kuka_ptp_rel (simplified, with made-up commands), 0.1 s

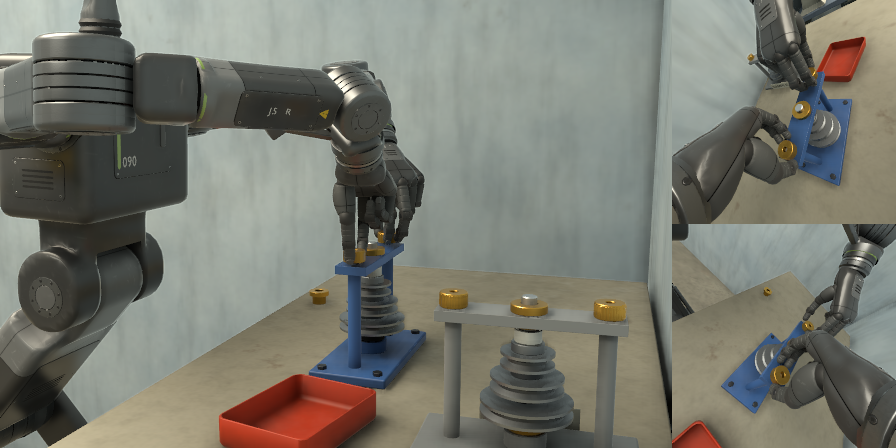R joints 97 37 -96 90 124 -63 -56, 459 -76 979, -1 0 -100, -19 98 0, 33, tips 16 22 124, 24 70 125, 7 70 125, -10 43 56, -22 42 51. L joints 103 44 -103 113 79 -48 28, 459 79 979, 0 0 -100, -68 74 0, 33, tips 15 -23 124, 24 -70 125, 6 -71 125, -10 -41 59, -22 -41 53. Torso joints 292. Base. Camera 781 -1010 1168, -34 93 -15, 94 35 -1

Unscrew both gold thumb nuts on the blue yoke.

R: PTP_REL {A1 3.28, A2 1.17, A3 -3.97, A4 3.77, A5 -3.78, A6 5.73, A7 10.73}
R: GRIP(34.0)
R: SET_index({index_x 0.1, index_y 1.3, index_z 0.0})
R: SET_middle({middle_x 0.0, middle_y 1.3, middle_z -0.1})
R: SET_ring({ring_x 0.0, ring_y -0.8, ring_z 1.7})
R: SET_little({little_x 0.0, little_y -0.1, little_z 1.1})
L: PTP_REL {A1 -2.05, A2 -0.30, A3 2.55, A4 -3.22, A5 8.01, A6 -1.81, A7 -14.44}
L: GRIP(33.0)
